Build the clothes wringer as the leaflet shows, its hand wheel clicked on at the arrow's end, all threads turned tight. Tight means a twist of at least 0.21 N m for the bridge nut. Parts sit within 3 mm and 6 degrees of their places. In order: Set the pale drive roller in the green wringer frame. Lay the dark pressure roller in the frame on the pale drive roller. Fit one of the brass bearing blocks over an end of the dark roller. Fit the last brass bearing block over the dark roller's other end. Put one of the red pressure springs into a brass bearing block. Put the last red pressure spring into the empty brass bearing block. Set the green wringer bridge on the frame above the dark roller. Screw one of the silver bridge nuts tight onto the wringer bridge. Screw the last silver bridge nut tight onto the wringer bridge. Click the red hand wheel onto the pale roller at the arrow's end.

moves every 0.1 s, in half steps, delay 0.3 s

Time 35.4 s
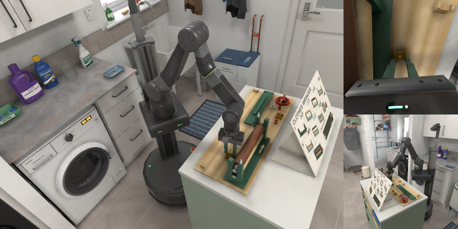C541 R542729426495599489409500541028e510596476

R497434493498464501500
R495436489498462501500
R497438486500462500500
R497440482500462500500
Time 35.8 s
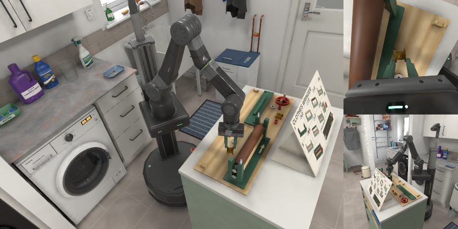C541 R542716425498599489402500520028e503590481

R495444478500464500500
R495448472500464500500
R493452468500462500500
R493456462500462500500
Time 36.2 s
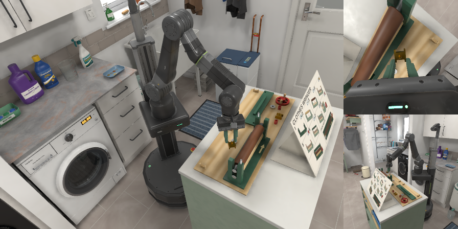C541 R542704423501599488400500495028e495586485

R492460454500464500500
R490468446500464500500
R489472442498462501500
R489476442498462501500
